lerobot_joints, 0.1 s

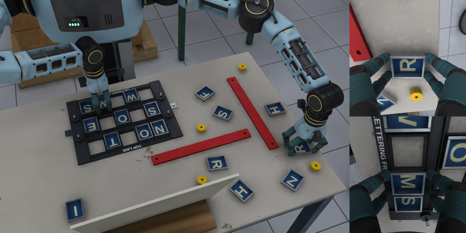R joints 88 13 -111 132 -106 75 -70, 217 -7 20, 0 0 -100, 98 19 0, 56, tips 19 -35 131, 19 36 131, -19 36 131, -19 -36 131. L joints 88 64 -114 46 108 -71 -110, 479 598 15, 0 0 -100, -1 100 0, 56, tips 19 36 131, 19 -36 131, -19 -36 131, -19 37 131. Torso joints 706. Base. Camera 1016 137 900, -62 8 -78, 13 99 0
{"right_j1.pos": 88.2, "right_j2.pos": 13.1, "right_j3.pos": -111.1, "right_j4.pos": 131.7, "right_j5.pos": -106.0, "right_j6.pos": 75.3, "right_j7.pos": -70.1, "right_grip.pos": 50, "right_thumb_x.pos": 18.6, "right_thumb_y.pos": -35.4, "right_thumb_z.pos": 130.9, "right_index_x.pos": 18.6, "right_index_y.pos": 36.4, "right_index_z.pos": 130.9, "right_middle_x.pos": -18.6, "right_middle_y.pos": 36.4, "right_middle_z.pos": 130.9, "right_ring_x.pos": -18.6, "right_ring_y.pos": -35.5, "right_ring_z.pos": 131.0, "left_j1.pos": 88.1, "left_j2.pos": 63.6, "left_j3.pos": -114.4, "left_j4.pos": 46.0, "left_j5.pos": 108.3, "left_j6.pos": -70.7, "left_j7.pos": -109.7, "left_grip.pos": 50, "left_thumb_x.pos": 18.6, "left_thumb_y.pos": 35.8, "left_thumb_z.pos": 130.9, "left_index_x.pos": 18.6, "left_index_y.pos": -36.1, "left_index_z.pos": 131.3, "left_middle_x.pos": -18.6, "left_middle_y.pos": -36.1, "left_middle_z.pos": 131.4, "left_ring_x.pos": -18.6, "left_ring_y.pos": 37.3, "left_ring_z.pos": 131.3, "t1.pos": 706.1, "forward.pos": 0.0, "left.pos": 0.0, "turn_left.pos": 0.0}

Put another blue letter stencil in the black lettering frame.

{"right_j1.pos": 89.3, "right_j2.pos": 13.4, "right_j3.pos": -109.4, "right_j4.pos": 132.5, "right_j5.pos": -104.0, "right_j6.pos": 76.2, "right_j7.pos": -70.1, "right_grip.pos": 56, "right_thumb_x.pos": 18.6, "right_thumb_y.pos": -39.5, "right_thumb_z.pos": 130.9, "right_index_x.pos": 18.6, "right_index_y.pos": 40.4, "right_index_z.pos": 130.9, "right_middle_x.pos": -18.6, "right_middle_y.pos": 40.5, "right_middle_z.pos": 130.9, "right_ring_x.pos": -18.6, "right_ring_y.pos": -39.6, "right_ring_z.pos": 131.0, "left_j1.pos": 88.4, "left_j2.pos": 63.7, "left_j3.pos": -114.4, "left_j4.pos": 46.0, "left_j5.pos": 108.2, "left_j6.pos": -71.2, "left_j7.pos": -109.8, "left_grip.pos": 34, "left_thumb_x.pos": 18.6, "left_thumb_y.pos": 21.1, "left_thumb_z.pos": 127.9, "left_index_x.pos": 18.6, "left_index_y.pos": -13.9, "left_index_z.pos": 126.7, "left_middle_x.pos": -18.6, "left_middle_y.pos": -14.4, "left_middle_z.pos": 126.8, "left_ring_x.pos": -18.6, "left_ring_y.pos": 16.0, "left_ring_z.pos": 127.2, "t1.pos": 705.9, "forward.pos": 0.0, "left.pos": 0.0, "turn_left.pos": 0.0}
